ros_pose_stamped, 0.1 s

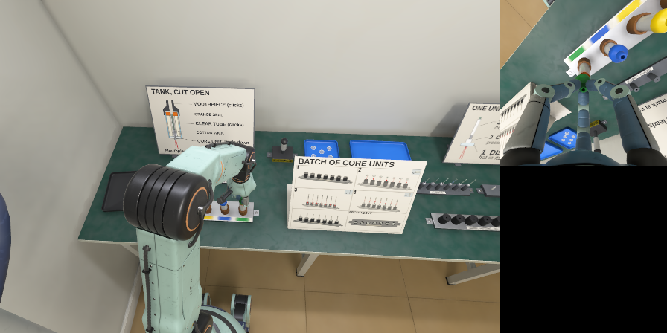R 382 -116 131, 0 0 -100, 94 35 0, 9, tips 0 -13 146, 11 6 147, -10 6 147. Base. Camera -42 -171 996, 54 3 -84, 3 -100 -2
pose: {position: {x: 0.3825, y: -0.1157, z: 0.1313}, orientation: {x: -0.572, y: -0.820, z: 0.001, w: 0.002}}
gripper: {position: 0.0088}
thumb: {thumb_x: 0.0000, thumb_y: -0.0134, thumb_z: 0.1465}
index: {index_x: 0.0106, index_y: 0.0064, index_z: 0.1466}
middle: {middle_x: -0.0100, middle_y: 0.0058, middle_z: 0.1469}
base: {forward: 0.0000, left: 0.0000, turn_left: 0.000}

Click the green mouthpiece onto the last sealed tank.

pose: {position: {x: 0.3819, y: -0.1128, z: 0.1263}, orientation: {x: -0.572, y: -0.820, z: -0.026, w: -0.013}}
gripper: {position: 0.0000}
thumb: {thumb_x: 0.0000, thumb_y: -0.0102, thumb_z: 0.1452}
index: {index_x: 0.0046, index_y: 0.0042, index_z: 0.1436}
middle: {middle_x: -0.0035, middle_y: 0.0029, middle_z: 0.1434}
base: {forward: 0.0000, left: 0.0001, turn_left: 0.000}
